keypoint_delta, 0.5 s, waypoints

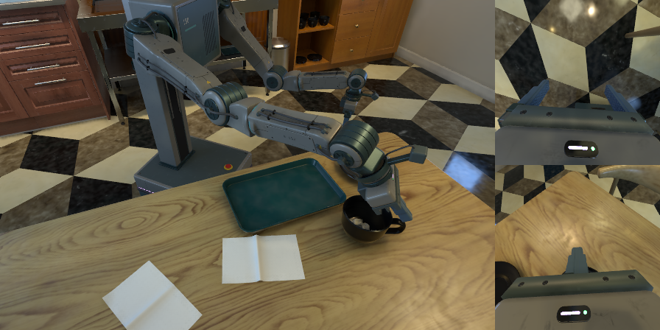R 323 491 388, 63 75 -20, -31 1 -95, 0. L 446 756 1140, 0 100 0, -41 0 -91, 110. Camera 1330, -1 67 75, 100 2 0

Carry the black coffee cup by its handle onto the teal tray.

R500500500511500535489501466 L500500500
